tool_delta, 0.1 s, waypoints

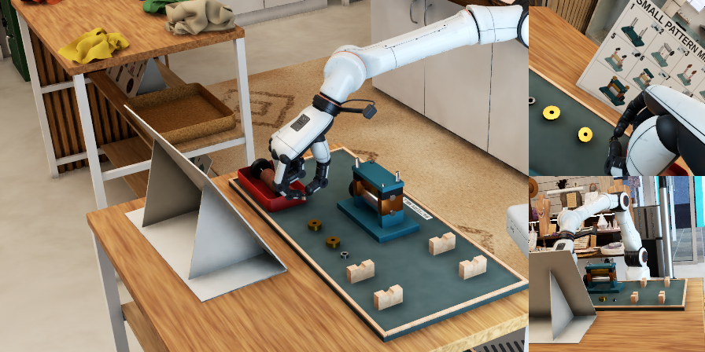R 11 926 1672, 0 100 -1, -90 -1 -43, 0, tips 24 50 155, 26 80 157, 9 63 91, -14 59 81, -31 58 74. Camera 994, -4 46 89, 100 8 0

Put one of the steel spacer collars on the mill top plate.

R508479414500501500501t501505498i501497498m500500500r500501500l500500500
